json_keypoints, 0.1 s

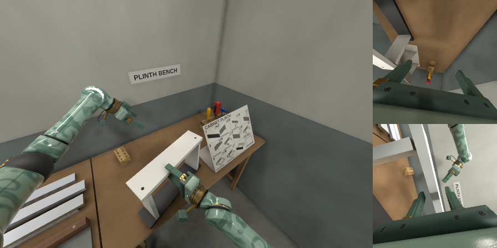R 367 121 256, 50 87 1, -1 -1 100, 50. L 594 351 312, 42 -44 -80, 72 69 0, 110. Base. Head 9 38. Camera 116 14 694, 78 13 -61, 16 -99 0
{"right": {"points": [307.4, 17.4, 255.0, 367.6, 121.6, 221.2, 367.0, 121.1, 291.1]}, "left": {"points": [543.4, 403.7, 407.7, 640.5, 396.0, 312.3, 546.7, 306.7, 311.9]}, "base": [0.0, 0.0, 0.000], "head": [0.165, 0.658]}

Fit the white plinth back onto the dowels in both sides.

{"right": {"points": [295.2, -3.9, 255.3, 355.4, 100.4, 221.8, 354.7, 99.8, 291.7]}, "left": {"points": [543.4, 403.7, 407.6, 640.5, 396.1, 312.1, 546.7, 306.7, 311.8]}, "base": [0.1, 0.0, 0.000], "head": [0.168, 0.658]}
